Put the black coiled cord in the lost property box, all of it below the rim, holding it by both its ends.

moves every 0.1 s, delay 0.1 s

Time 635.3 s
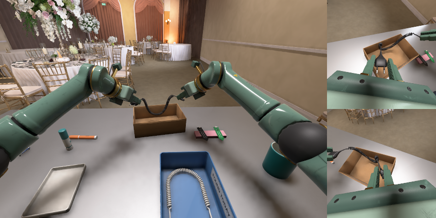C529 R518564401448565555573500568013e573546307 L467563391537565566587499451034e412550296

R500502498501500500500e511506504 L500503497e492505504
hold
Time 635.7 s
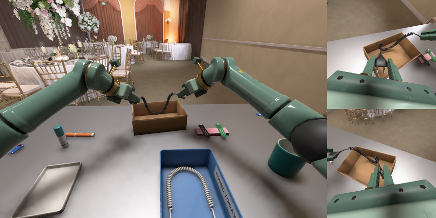C529 R518560398448565556573500568013e578545306 L467560388537564567587500451034e408548295

hold
hold
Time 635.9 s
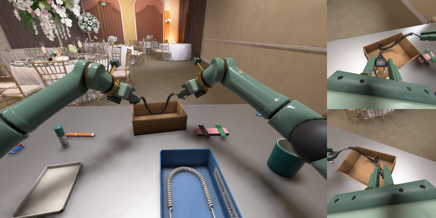C529 R518560398448565556573500568013e578545306 L467560388538564567587500451034e408548295

hold
R500499498
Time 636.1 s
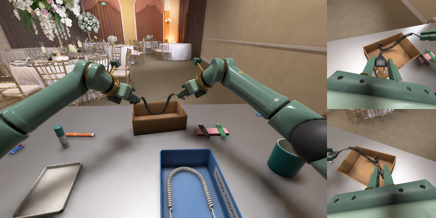C529 R518561398448565556573500568013e578545306 L467560388538564567587500451034e408548295

hold
hold
